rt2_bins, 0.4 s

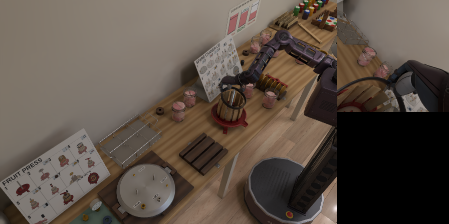R 560 72 219, 22 1 -98, 97 3 22, 0, tips 13 34 103, 20 42 105, 5 43 105, -8 36 47, -18 35 43. Base. Camera 218 1253 1331, 35 -58 -74, -86 -51 0

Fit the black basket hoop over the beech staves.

0 136 128 110 128 156 128 255 128 128 128 128 128 128 128 128 128 128 128 128 128 128 128 128 128 128
